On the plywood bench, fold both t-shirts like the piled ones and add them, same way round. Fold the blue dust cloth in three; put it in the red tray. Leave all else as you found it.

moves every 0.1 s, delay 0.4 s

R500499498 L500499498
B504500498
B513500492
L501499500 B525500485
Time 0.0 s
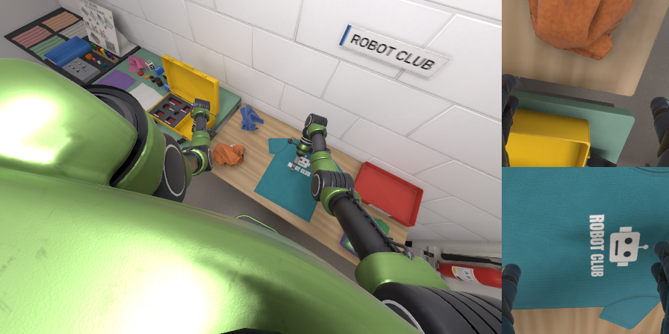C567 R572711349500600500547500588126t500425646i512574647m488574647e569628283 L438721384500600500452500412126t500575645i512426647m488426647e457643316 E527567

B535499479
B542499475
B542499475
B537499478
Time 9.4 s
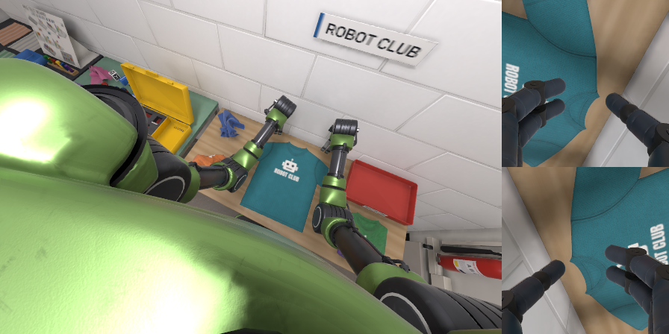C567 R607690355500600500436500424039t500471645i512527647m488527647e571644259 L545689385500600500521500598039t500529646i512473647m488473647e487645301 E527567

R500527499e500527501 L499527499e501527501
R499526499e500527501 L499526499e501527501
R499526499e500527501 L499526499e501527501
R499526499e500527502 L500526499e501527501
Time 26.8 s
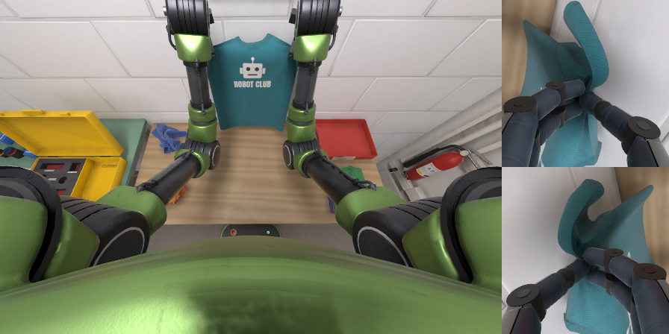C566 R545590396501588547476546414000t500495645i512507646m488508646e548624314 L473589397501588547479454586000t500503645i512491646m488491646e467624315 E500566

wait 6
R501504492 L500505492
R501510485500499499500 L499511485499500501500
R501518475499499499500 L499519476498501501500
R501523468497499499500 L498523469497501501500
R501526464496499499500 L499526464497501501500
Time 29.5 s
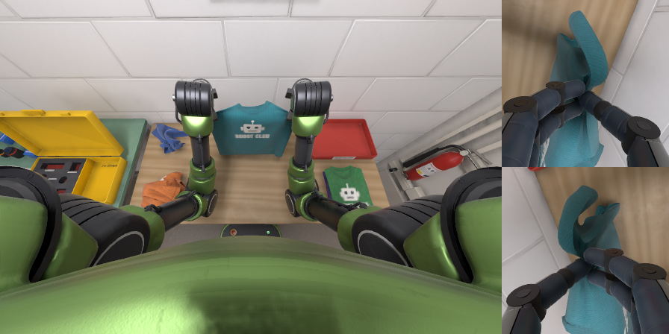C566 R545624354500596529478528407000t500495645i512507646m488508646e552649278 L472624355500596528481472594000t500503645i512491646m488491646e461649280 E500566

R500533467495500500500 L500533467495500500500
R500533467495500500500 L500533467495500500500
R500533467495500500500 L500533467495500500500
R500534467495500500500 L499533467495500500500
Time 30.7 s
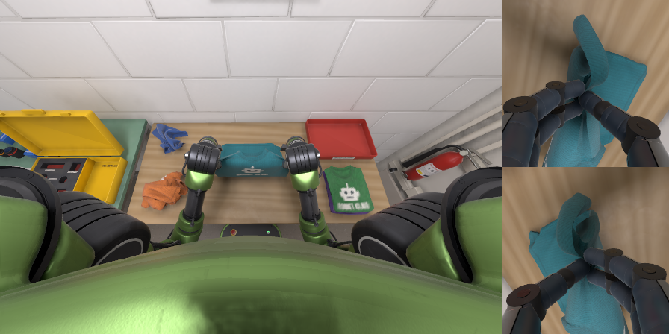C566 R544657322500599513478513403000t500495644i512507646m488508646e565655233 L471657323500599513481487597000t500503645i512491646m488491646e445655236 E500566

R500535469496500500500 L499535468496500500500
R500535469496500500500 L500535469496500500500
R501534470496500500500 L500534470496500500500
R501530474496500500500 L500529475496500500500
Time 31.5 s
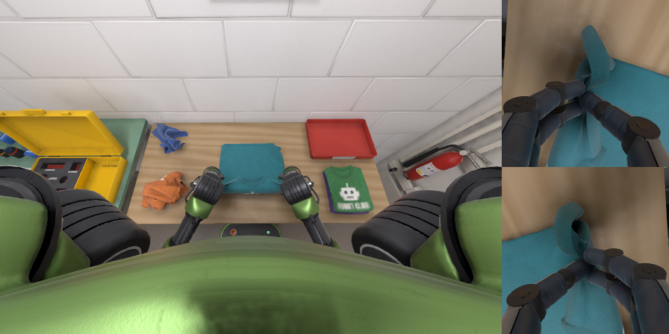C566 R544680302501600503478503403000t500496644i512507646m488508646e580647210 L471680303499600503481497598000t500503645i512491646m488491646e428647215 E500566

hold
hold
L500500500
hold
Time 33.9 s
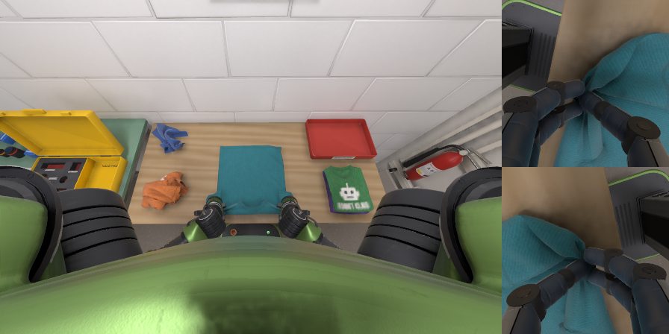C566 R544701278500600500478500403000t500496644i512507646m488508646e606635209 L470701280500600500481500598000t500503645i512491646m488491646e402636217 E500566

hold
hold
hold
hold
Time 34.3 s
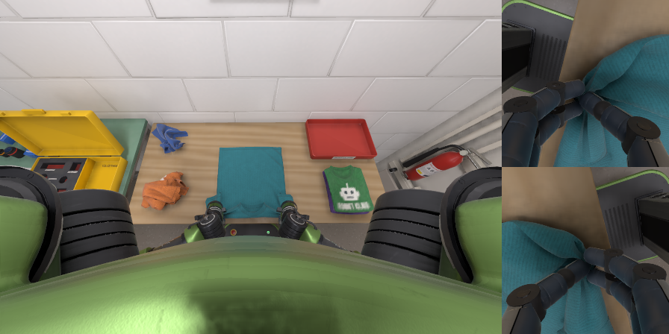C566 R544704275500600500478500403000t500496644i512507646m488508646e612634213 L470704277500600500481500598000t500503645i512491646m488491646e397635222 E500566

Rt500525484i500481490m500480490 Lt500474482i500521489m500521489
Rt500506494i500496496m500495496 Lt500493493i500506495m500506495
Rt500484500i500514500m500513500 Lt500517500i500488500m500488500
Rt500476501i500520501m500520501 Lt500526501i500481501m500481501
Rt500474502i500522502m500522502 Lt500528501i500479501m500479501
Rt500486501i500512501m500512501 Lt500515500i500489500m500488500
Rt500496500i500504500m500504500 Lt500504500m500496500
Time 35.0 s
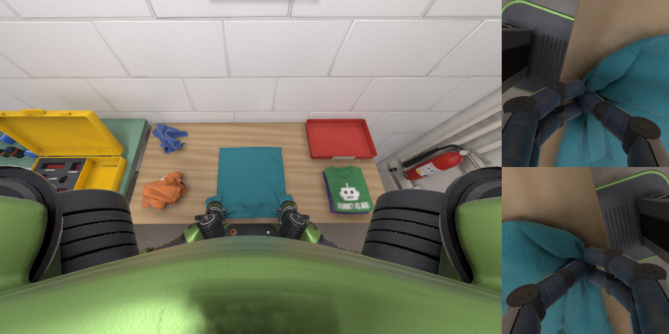C566 R544704275500600500478500403000t500495644i512508645m488508646e612634213 L470704277500600500481500598000t500503645i512491646m488491646e397635222 E500566

hold
Lm500501500
hold
hold
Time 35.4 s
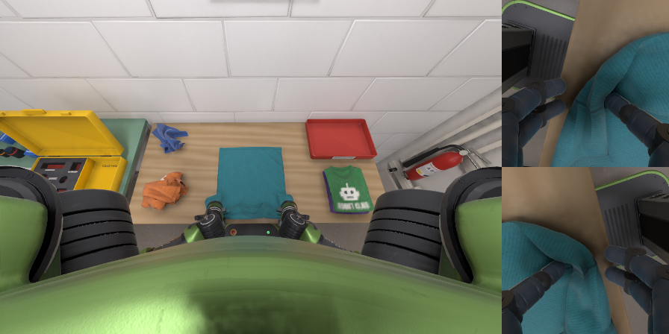C566 R544704275500600499478500403041t500470645i512528646m488528646e612634213 L470704277500600500481500598041t500530645i512472646m488471647e397635222 E500566

R497501497499500500500 L501501496499500500500
R495502494498501500500 L502501493498500500500
R491502491497501501500 L504502491496500500500
R488502490495501501500 L507502491494500500500
R483501493494500500500 L511501493493500500500
R481501496493500500500 L515500495493500500500
R479499499493500500500 L518499498493501500500
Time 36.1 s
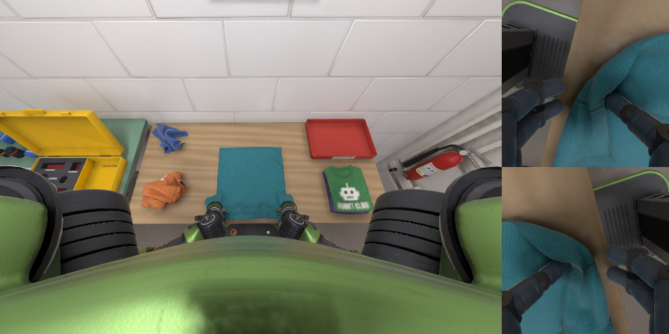C566 R543704275500600499478499403041t500470645i512528646m488528646e612634215 L470704276500600499481501598041t500529645i512472646m488472646e397635223 E500566

R480499500493500500500 L519499499493501500500
R480498500494500500500 L520498500494500500500
R482497500494500500500 L520497501495500500500
R484497500 L518497500496500500500
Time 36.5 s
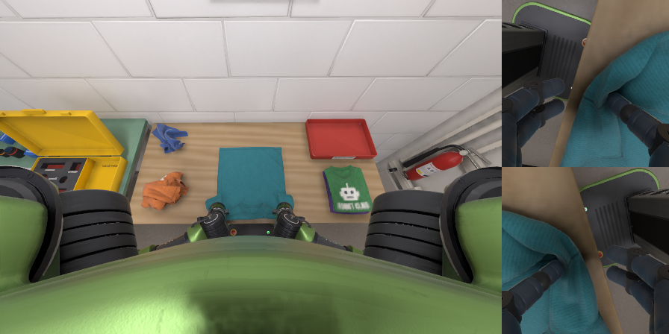C566 R537705272500600492477492403041t500470645i512528646m488528646e608638220 L474705273500600491481508598041t500529645i512472646m488472646e400638225 E500566

R489498500497500500500 L513498500497500500500
R493499500 L508499500
hold
hold
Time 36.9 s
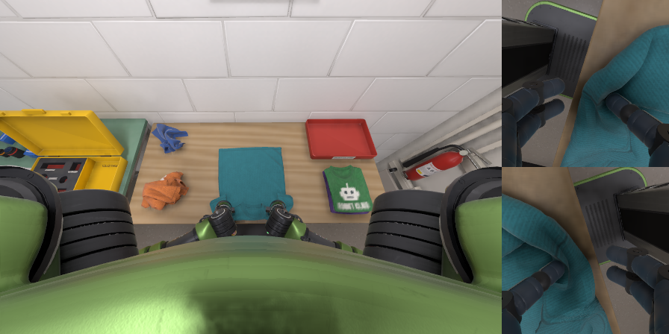C566 R532704272499599486477486404041t500470645i512528646m488528646e604642222 L480704273500599485481514597041t500529645i512472646m488472646e406642227 E500566

hold
hold
R501499497498500500500 L499499497498500500500
R503498494497499500500 L497498494497500500500
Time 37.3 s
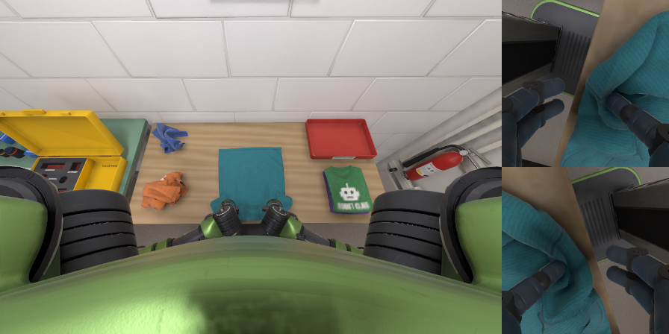C566 R529704272499599483477483404041t500470645i512528646m488528646e601644224 L483704272500599483481517597041t500529645i512472646m488472646e409644228 E500566

R505496490495499500500 L495496491495500500500
R506496488493499500500 L494495488494500500500
R507495486492500500500 L493495487493500500500
R509495486492500500500 L492495486492500500500
R510495486492500500500 L491496486492500500500
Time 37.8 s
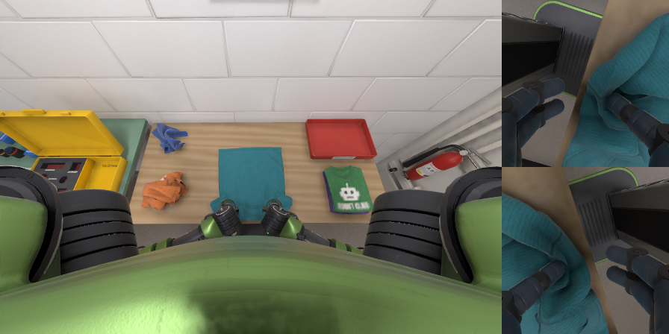C566 R529704271499598481477481404041t500470645i512528646m488528646e601644223 L483704271499598481481519596041t500529645i512472646m488472646e409644228 E500566

R510495486492500500500 L491496486492500500500
R509496486492500500500 L491496486492500500500
R509497486493500500500 L491497486492500500500
R509498486493500500500 L490498485493500500500
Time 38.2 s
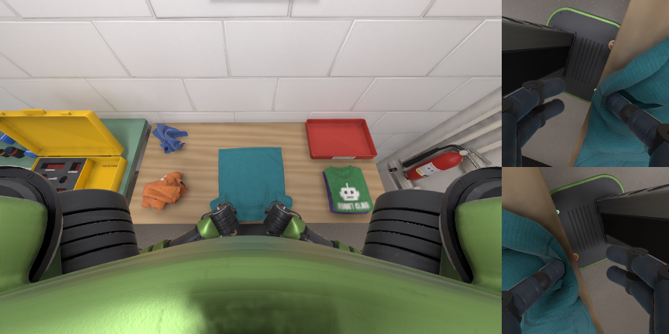C566 R532702266499596473478473406041t500470645i512528646m488528646e602643221 L480702267499596473481526595041t500529645i512472646m488472646e408643226 E500566

R510499486494500500500 L491499486494500500500
R508499488495500500500 L492499487495500500500
R506500490496500500500 L494499491
L496499494498500500500
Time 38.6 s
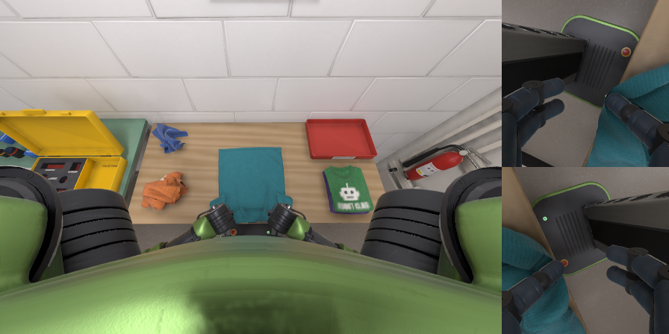C566 R535701261499593464478465409041t500470645i512528646m488528646e603641217 L477701262499593464481536592041t500529645i512472646m488472646e407641222 E500566

R502500497
hold
hold
hold
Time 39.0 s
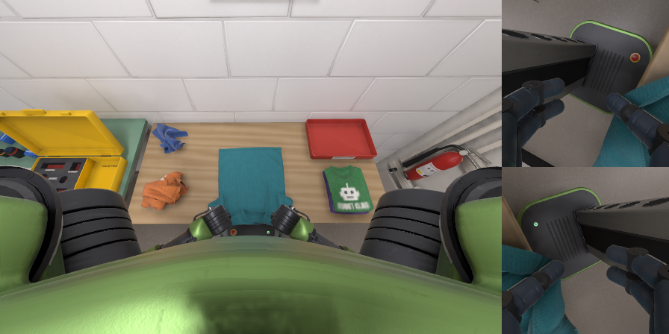C566 R537700257499591459478460411041t500470645i512528646m488528646e604639215 L474700258499592460481539590041t500529645i512472646m488472646e405639220 E500566

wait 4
R503493502502500500500 L500493501501500500500
R508486505504500500500 L501486503502499500500
R513477510506500500500 L502476506504499500500
R517471514508500500500 L504472508505500500500
R520470520509500499500 L506475511506500500500
R521473526510500499500 L509484514506500500500
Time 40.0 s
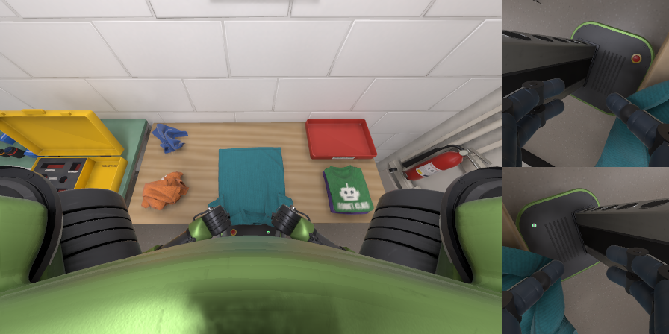C566 R538699257499592460478461411041t500470645i512528646m488528646e605638213 L474699258499592460481539590041t500529645i512472646m488472646e405639220 E500566

R521478531509500499500 L514492517506500500500
R520481534509500500500 L518496519506500500500
R519484537508500500500 L523498520506500500500
R517487539508500500500 L525499521505500500500
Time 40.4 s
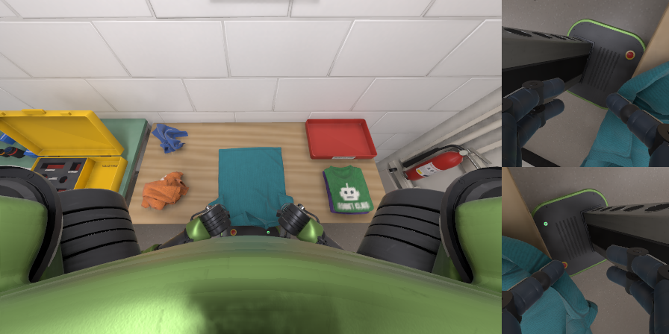C566 R543691262499595468478469408041t500470645i512528646m488528646e602635205 L476691261500594465481534592041t500529645i512472646m488472646e405640222 E500566

R516489540508500499500 L528500520505500500500
R515490540507500499500 L528499520505500501500
R514492541507500500500 L528500519504500500500
R513494542507500500500 L527500519504500500500
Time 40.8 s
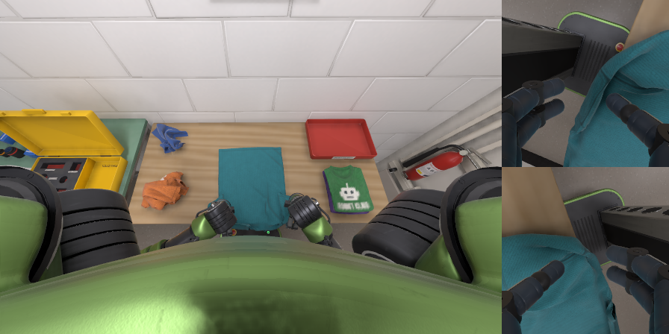C566 R549685272499597476478476405041t500470645i512528646m488528646e591636196 L481690267500596471480529594041t500529645i512472646m488472646e409644226 E500566

R511496543508500500500 L524502518504500500500
R509498543508500499500 L522504517
R508500543508500500500 L520509515503500500500
R507501543508500500500 L519515514503500500500
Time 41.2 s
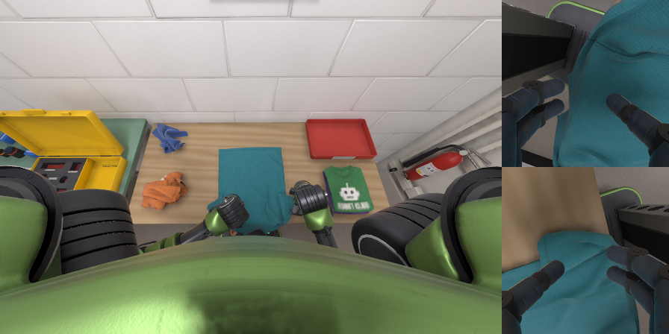C566 R554682285500599484478484404041t500470645i512528646m488528646e575641197 L490690273500597476480523595041t500529645i512472646m488472646e418649232 E500566

R506502543508500500500 L517520512
R504503543507500500500 L515523509502500500500
R502504543 L512524505
R501504542 L509523502
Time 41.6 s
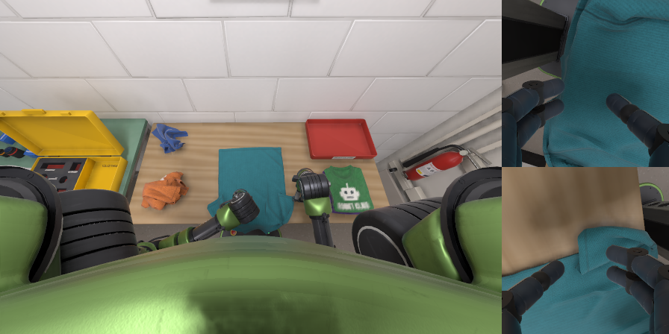C566 R558681301500600493478493403041t500470645i512528646m488528646e565647207 L499692279499598480480520596041t500529645i512472646m488472646e428652237 E500566

R500503536 L505520500
R500503528 L503515499
L501509498
R500500507
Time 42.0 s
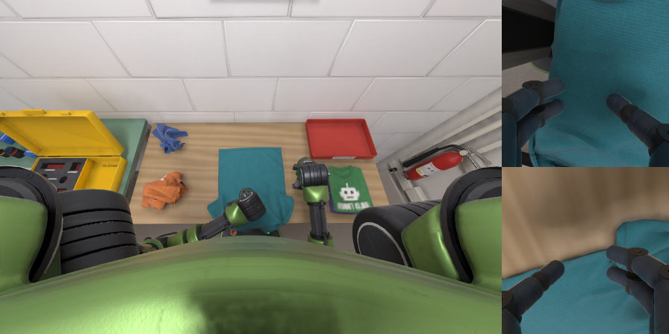C566 R560682316500600500478500403041t500470645i512528646m488528646e562652219 L503699282499598482480518596041t500529645i512472646m488472646e431653238 E500566

hold
hold
hold
hold
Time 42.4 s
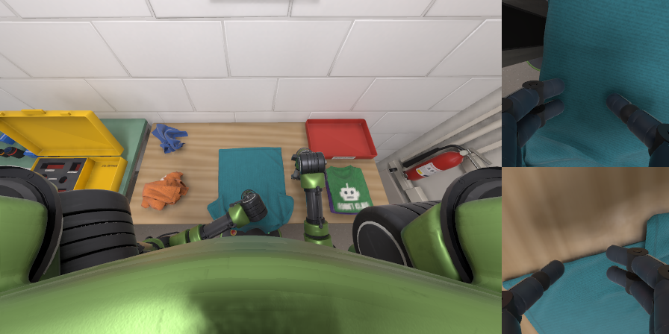C566 R560683324500600500478500403041t500470645i512528646m488528646e562654225 L505704282499598482480518596041t500529645i512472646m488472646e431653238 E500566

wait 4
R498501503t500504500i500496500m500495500 L496490502501500500500t500495500i500504500m500505500
R497502506 L492481505502500500500
R496503512t500504500i500496500 L485470513504500499500i500504500
R495504517t500503500 L480466520505500499500t500497500i500501500
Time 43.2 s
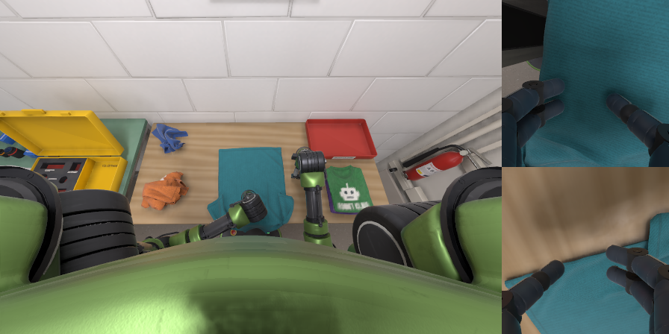C566 R560683325500600500478500403041t500470645i512528646m488528646e562654226 L505704282499598482480518596041t500529645i512472646m488472646e431653239 E500566

R493505520t500511497i500492498m500492498 L474472530505500500500t500491498i500506499m500507499
R492505520t500503500i500498500m500497500 L471481537506500500500t500498500i500501500m500501500
R492505519t500508497i500493498m500492498 L469489543506500501500t500502500m500499500
R492504517t500495502i500503501m500503501 L469492546506500501500i500499501
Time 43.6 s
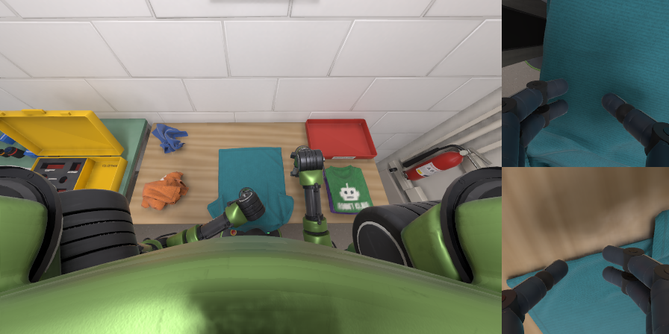C566 R559684328500600500478500403032t500475645i512525646m488524646e562654228 L502698285500599485481515597032t500525645i512475646m488476646e430653238 E500566

R492503515i500503501m500504501 L471494548506500501500
R492503514 L472495549506500500500
R492503513 L473496549505500500500
R492503513 L473497549505500500500
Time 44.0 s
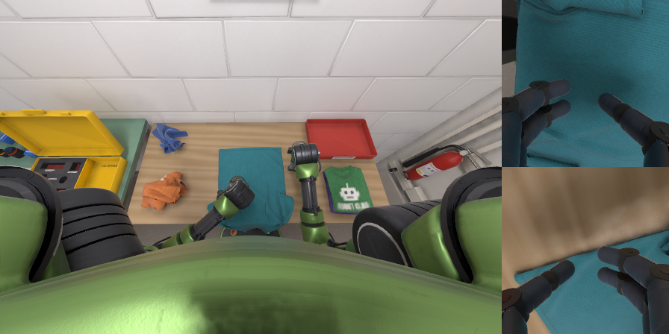C566 R557686334500600500478500403019t500482643i512519645m488518645e561655234 L493691297500600490481510598028t500522645i512477646m488478646e430652232 E500566

R491503514 L474498550505500501500
R491504515 L475498551
R491505516 L476498552503500501500
R491506517 L476499552503500500500
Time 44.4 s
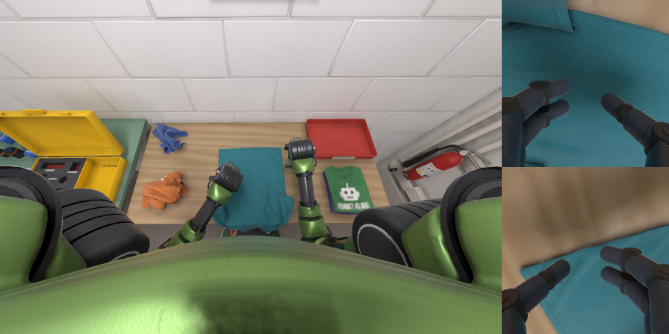C566 R555687339500600500478500403029t500476646i512523646m488522646e561656239 L484690313501600495480505598030t500524645i512477647m488477646e437653230 E500566

R490507520 L477501552
R489509523 L479504551
R488512525 L480509551
R488517526 L482515550
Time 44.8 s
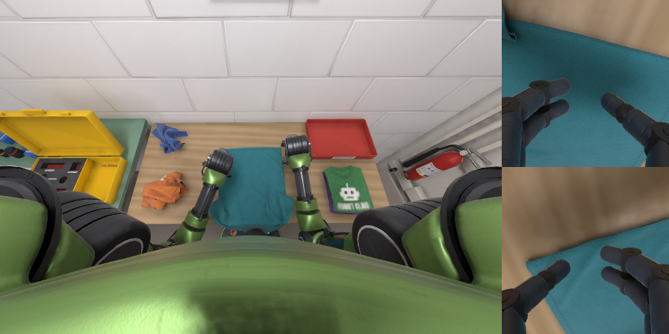C566 R552689344500600500478500403030t500476646i512523646m488523647e560656244 L476689331500600499480501598030t500524645i512477647m488477646e445655236 E500566

R489524525 L485524545
R490530523 L489531538
R493531516 L494532526
R495527509 L497528515
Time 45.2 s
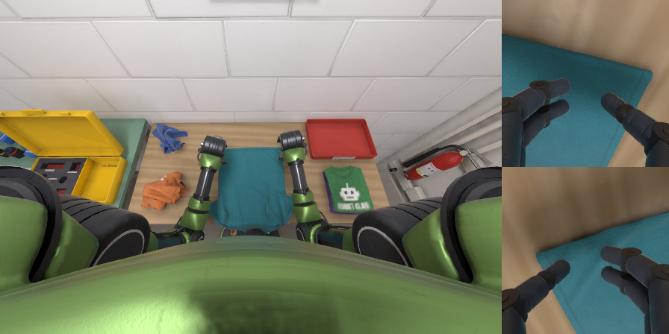C566 R548692352500600500478500403030t500476646i512523646m488523647e559655251 L469692348501600500481500598030t500524645i512477647m488477646e450656248 E500566

R498518503 L500518506
hold
hold
hold
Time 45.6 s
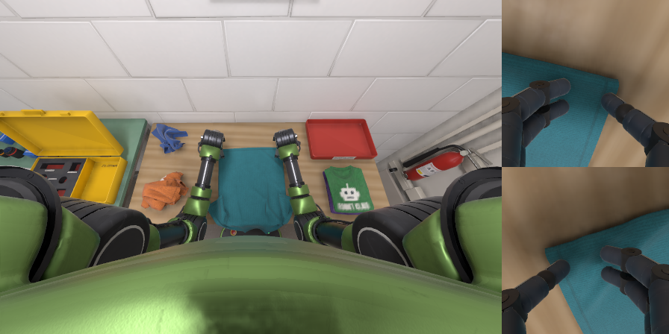C566 R545703359500600500478500403030t500476646i512523646m488523647e558655258 L466702361501600500481500598030t500524645i512477647m488477646e452655259 E500566

hold
L500500499
R500500499
L500501499
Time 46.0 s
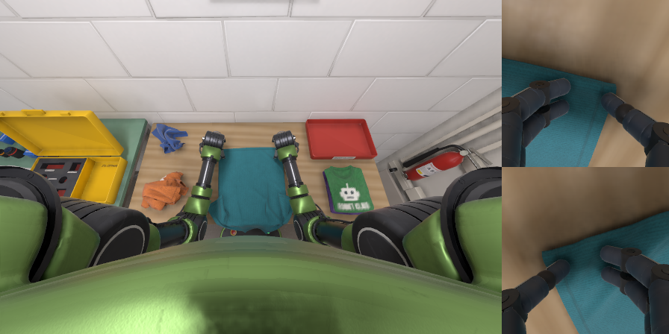C566 R545705360500600500478500403030t500476646i512523646m488523647e558655258 L466705361500600501481500598030t500524645i512477647m488477646e452655259 E500566

R500501499 L500501499
R500502499 L500502499
hold
R500502500 L500501499
hold
R500501499 L500500499
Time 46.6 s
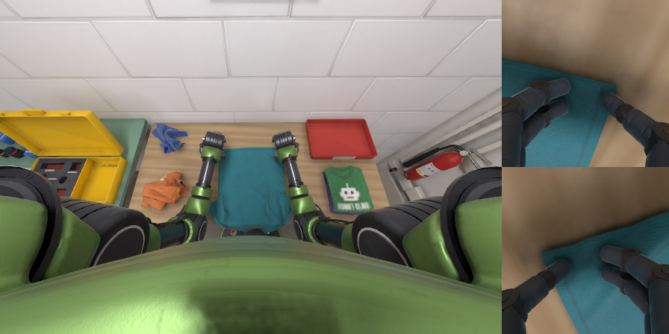C566 R545706360500600500478500403030t500476646i512523646m488523647e558655258 L466705361500600501481500598030t500524645i512477647m488477646e452655259 E500566

R500501499
hold
R500500499
hold
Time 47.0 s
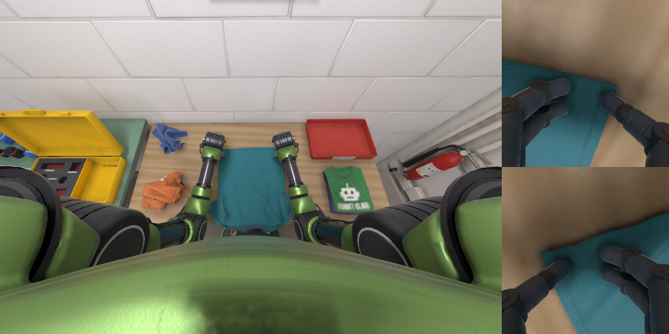C566 R545706360500600500478500403030t500476646i512523646m488523647e558655258 L466706361500600501481500598030t500524645i512477647m488477646e452655259 E500566

hold
R500500501 L500500501
R501500505 L500500505
R501500511 L500501511
R502500517 L501501517
R502501521 L501501521
R502501523 L501501523
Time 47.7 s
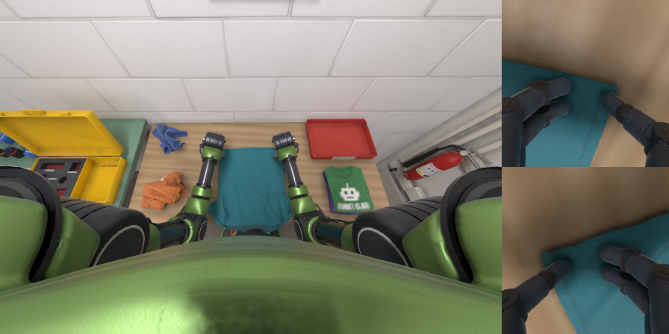C566 R545707360500600500478500403030t500476646i512523646m488523647e558655258 L466706361500600501481500598030t500524645i512477647m488477646e452655259 E500566

R503501523 L501501523
R503500523 L501502523
R503500523 L501501524
R502500524 L500501524
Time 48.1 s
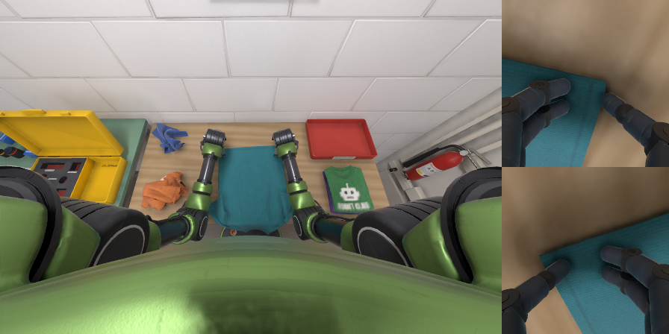C566 R546707365500600500478500403030t500476645i512523646m488523647e557654263 L466706366500600500481500598030t500524645i512477647m488477646e453654264 E500566

R502501524t500498500 L500501523
R502501524i500499500 L500501523
R502500521 L501500521
R502500517 L501500517i500501500
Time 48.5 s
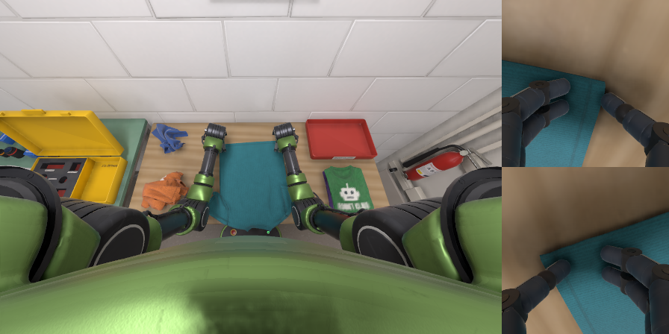C566 R547707374500600500478500403029t500477645i512523646m488523647e556651272 L467707375500600500481500598030t500524645i512477647m488477646e455652274 E500566

R501500511i500499501 L500500511m500501500
R501500506m500499500 L500500506m500501501
Rt500499501
hold
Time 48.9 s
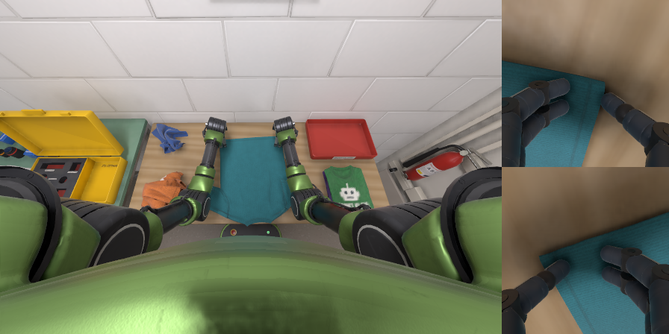C566 R547707381500600500478500402030t500476645i512523646m488523647e556649278 L467707382500600500481500598030t500524645i512477647m488477646e456650279 E500566

Li500501500
L500501499m500501500
hold
Ri500500499 L500501501
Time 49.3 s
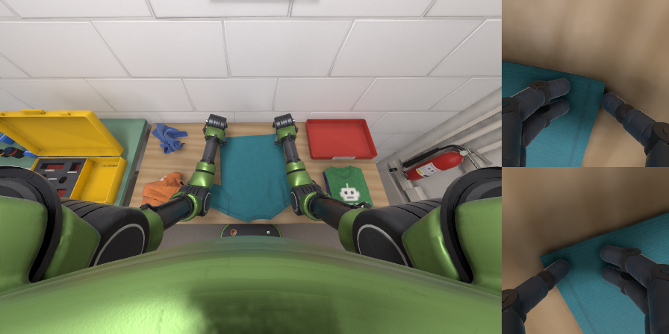C566 R548707384500600500478500403030t500475646i512523647m488523647e556648281 L467707385501600500480500598030t500524645i512477647m488477647e456649282 E500566

L500501504
L500501509
R500500500 L500501512
Rt500499500 L499501514
R500501501 L499501513m500501499
L499501511
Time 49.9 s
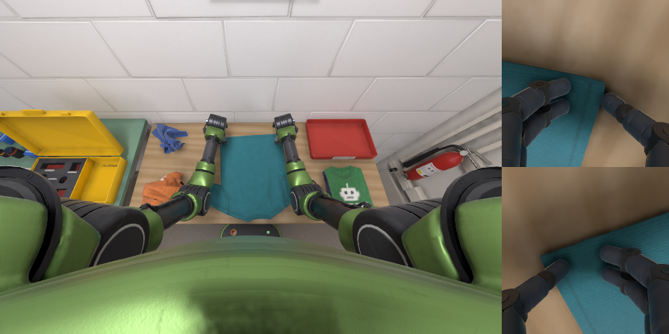C566 R548707384500600500478500403030t500476646i512523646m488523647e556648281 L467707386501600500481500598030t500524645i512477647m488477647e456648283 E500566

R500500500t500499500 L499500508
L499500505
Ri500500501
hold
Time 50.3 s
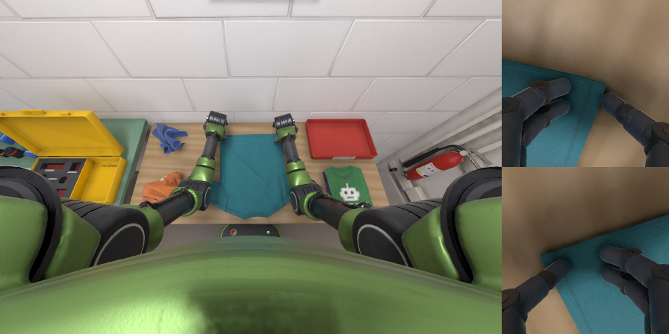C566 R548707384500600500478500403030t500476646i512523646m488523647e555648281 L467707390501600500481500598030t500524645i512477646m488477647e457646287 E500566

Rm500500501
Lm500500501
hold
R499495499t500505500i500495500m500495500 L500495498t500496500i500505500m500504500
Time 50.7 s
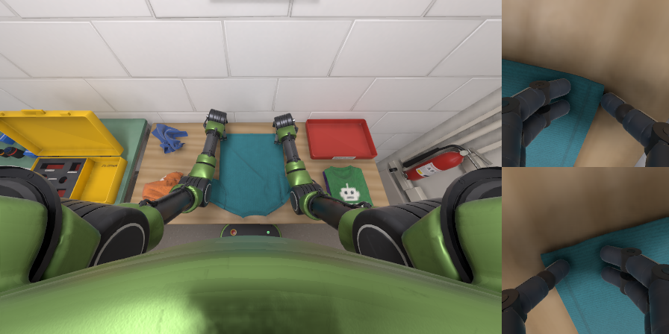C566 R548707384500600500478500403030t500476645i512523646m488523647e555648281 L467707392501600500481500598030t500524645i512477646m488477646e457645289 E500566

R498485499 L499485496m500505500
R493475500500498499500t500501500i500498499m500498499 L497474488500499501500t500496500
R486467500500496500500t500511496i500490497m500489497 L493465477500497501500t500495499i500504499m500505499
R477467500500494500500t500502500i500499500m500499500 L489465464499496501500t500484494i500512496m500513496
R470472499500493500500t500500501 L486471455499495500500t500500501i500500501m500499500
R465479500500492500500m500504501 L484478449499494500500t500504502i500497501m500496501
